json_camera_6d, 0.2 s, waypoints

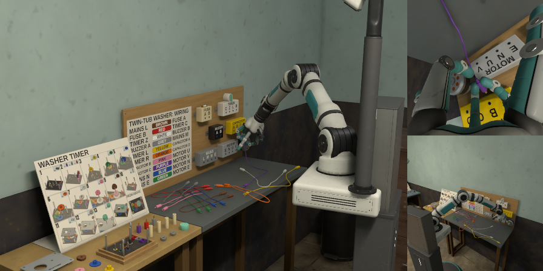R 203 30 2562, -46 73 50, -68 -65 34, 19, tips 0 -17 133, 113 -36 129, 11 14 133, -11 14 133, -113 -37 129. Base. Camera 721, 0 -97 -22
{"arm": {"position": [0.203, 0.030, 2.562], "rotation": [-0.579, 0.184, -0.794, -0.676, -0.653, 0.341], "gripper": 0.019, "thumb": [0.000, -0.017, 0.133], "index": [0.113, -0.036, 0.129], "middle": [0.011, 0.014, 0.133], "ring": [-0.011, 0.014, 0.133], "little": [-0.113, -0.037, 0.129]}, "base": [0.000, 0.000, 0.000]}

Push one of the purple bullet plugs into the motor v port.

{"arm": {"position": [0.193, 0.027, 2.569], "rotation": [-0.571, 0.185, -0.800, -0.681, -0.651, 0.336], "gripper": 0.017, "thumb": [0.000, -0.017, 0.132], "index": [0.112, -0.036, 0.129], "middle": [-0.015, 0.011, 0.116], "ring": [0.015, 0.010, 0.117], "little": [-0.112, -0.037, 0.129]}, "base": [0.000, 0.000, 0.000]}
